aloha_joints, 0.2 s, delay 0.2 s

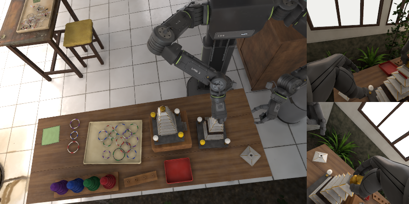R joints 118 33 -125 109 68 -51 77, 552 -103 1124, -2 -1 -100, 99 15 -2, 18, tips 13 24 104, 19 55 105, 4 55 104, -8 34 48, -18 34 43. L joints 74 49 -82 112 50 -44 91, 554 60 1115, 3 -64 -77, -100 -6 0, 29, tips 12 -11 105, 12 -67 106, 6 -37 62, -8 -34 55, -18 -33 50. Torso joints 846. Base. Camera 896 -281 2073, -41 -14 -90, -3 99 -14
[1.291, 0.852, -1.425, 1.953, 0.876, -0.775, 1.597, 0.36, 0.012, -0.011, 0.105, 0.012, -0.067, 0.106, 0.006, -0.037, 0.062, -0.008, -0.034, 0.055, -0.018, -0.033, 0.050, 2.057, 0.580, -2.190, 1.900, 1.190, -0.888, 1.348, 0.22, 0.013, 0.024, 0.104, 0.019, 0.055, 0.105, 0.004, 0.055, 0.104, -0.008, 0.034, 0.048, -0.018, 0.034, 0.043, 0.846, 0.000, 0.000, 0.000]

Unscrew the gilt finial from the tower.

[1.292, 0.851, -1.426, 1.952, 0.880, -0.776, 1.595, 0.36, 0.012, -0.011, 0.105, 0.012, -0.067, 0.106, 0.006, -0.037, 0.061, -0.008, -0.034, 0.055, -0.018, -0.033, 0.049, 1.804, 0.740, -1.906, 1.658, 1.925, -0.762, -0.323, 0.04, 0.012, 0.034, 0.102, 0.019, 0.050, 0.104, 0.005, 0.049, 0.103, -0.008, 0.035, 0.047, -0.018, 0.035, 0.042, 0.846, 0.000, 0.000, 0.000]
